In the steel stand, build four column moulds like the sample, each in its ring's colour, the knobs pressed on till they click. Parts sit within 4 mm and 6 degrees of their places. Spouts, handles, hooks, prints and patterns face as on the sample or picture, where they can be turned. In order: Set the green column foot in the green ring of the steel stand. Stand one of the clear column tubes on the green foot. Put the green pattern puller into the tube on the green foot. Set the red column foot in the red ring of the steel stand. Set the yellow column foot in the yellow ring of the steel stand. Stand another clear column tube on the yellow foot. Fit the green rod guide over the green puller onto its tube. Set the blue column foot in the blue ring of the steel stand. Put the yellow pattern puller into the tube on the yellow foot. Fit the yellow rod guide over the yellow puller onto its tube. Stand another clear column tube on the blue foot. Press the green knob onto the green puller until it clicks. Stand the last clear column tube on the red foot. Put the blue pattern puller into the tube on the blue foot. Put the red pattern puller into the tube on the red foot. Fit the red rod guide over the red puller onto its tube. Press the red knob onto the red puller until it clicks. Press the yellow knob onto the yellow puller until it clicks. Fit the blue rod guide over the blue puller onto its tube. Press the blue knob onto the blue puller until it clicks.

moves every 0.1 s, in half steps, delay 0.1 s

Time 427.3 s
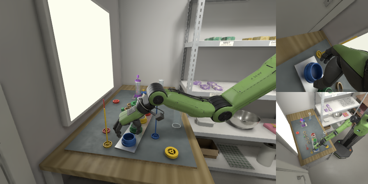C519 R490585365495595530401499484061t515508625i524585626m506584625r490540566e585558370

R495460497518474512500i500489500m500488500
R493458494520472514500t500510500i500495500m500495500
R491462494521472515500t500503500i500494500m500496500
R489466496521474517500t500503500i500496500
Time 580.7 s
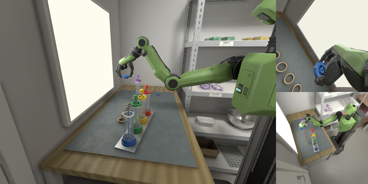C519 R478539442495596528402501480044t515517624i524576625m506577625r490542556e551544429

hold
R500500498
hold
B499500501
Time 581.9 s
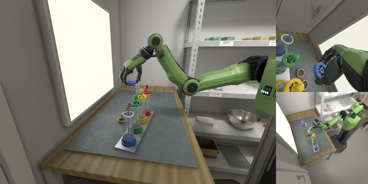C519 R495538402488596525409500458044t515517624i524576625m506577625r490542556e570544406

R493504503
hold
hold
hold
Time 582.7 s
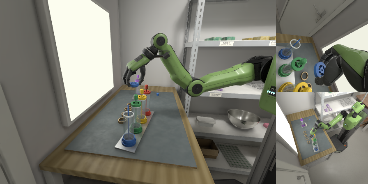C519 R495539399488596525410500457044t515517624i524576625m506577625r490542556e571544405

R490488418500480502500
R490488400502476502500
R490494402502478502500
R489504406500480502500
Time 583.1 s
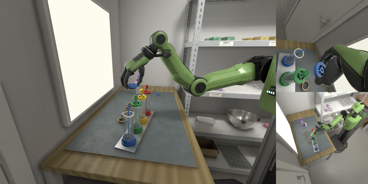C519 R493537383483596524417499444044t515517624i524576625m506577625r490542556e571539395

R490514410500480500500
R494534431500484500500
R496550458500490500500
R499538484
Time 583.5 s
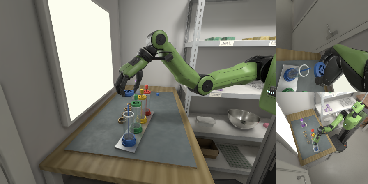C519 R491542366480596522425500434044t515517624i524576625m506577625r490542556e573539388

R501512496
R502500498500500502500
hold
hold
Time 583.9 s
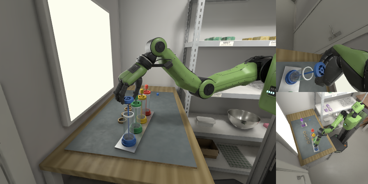C519 R491545365480596521426499433044t515517624i524576625m506577625r490542556e573541388

R502504500500498500500
R504508499502496500500
R502512498502496500500
R500518498
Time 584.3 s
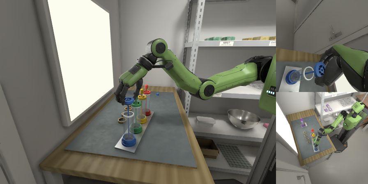C519 R491546365479595522427499432044t515517624i524576625m506577625r490542556e574542388

R500530500500498500500
R500538500
R500540500500498500500
R500540500
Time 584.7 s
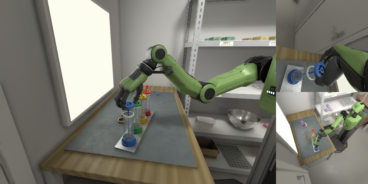C519 R491553365479595521428500431044t515517624i524576625m506577625r490542556e575547388

R500532500
R500522500
R500512500
R500504500
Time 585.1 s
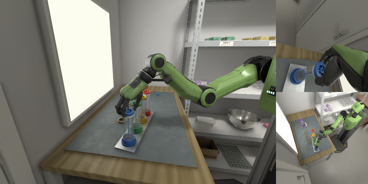C519 R491560365479595521429499430044t515517624i523576625m506577625r490542556e576551388

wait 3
R500502500t500510499i500496500m500494499r500501500
Rt500503500i500498500m500498500r500501500
Rt500499500i500501500m500501500r500499500
Rt500498500i500502500m500502500r500499500
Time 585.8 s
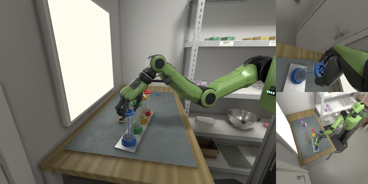C519 R491560365478595521428499430046t514516624i524576625m506577626r490543556e576551388

Rt500497500i500504500m500504500
Rt500496500i500505500m500504500
Rt501494500i500507500m500506500r500499504
Ri500505500r500499505
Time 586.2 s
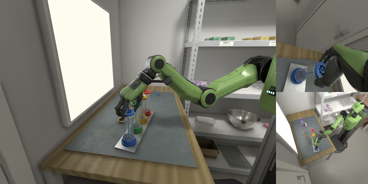C519 R491560365479595521429500430055t514511624i524582625m506582626r490542557e577551388

Rr500500507
Rt500499500r500499506
R500494500r500499505
R500472500
